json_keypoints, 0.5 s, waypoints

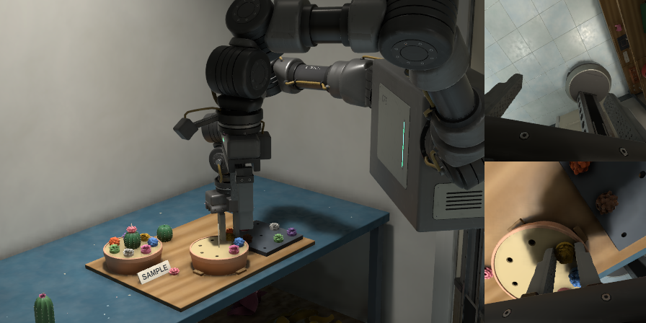R 442 -371 75, 0 0 -100, -96 -28 0, 26. L 487 400 451, 0 0 -100, 0 -100 0, 110. Camera 601 1545 897, -10 -95 -31, -99 11 -2
{"right": {"points": [442.2, -371.2, 195.4, 464.5, -364.5, 75.4, 420.0, -377.5, 75.4]}, "left": {"points": [486.7, 400.1, 571.1, 486.7, 335.1, 451.2, 486.7, 465.1, 451.1]}}

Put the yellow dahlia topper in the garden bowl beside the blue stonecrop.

{"right": {"points": [442.3, -371.2, 193.3, 471.8, -362.4, 73.3, 413.0, -379.6, 73.2]}, "left": {"points": [487.0, 399.4, 571.2, 487.0, 334.4, 451.3, 486.9, 464.4, 451.2]}}
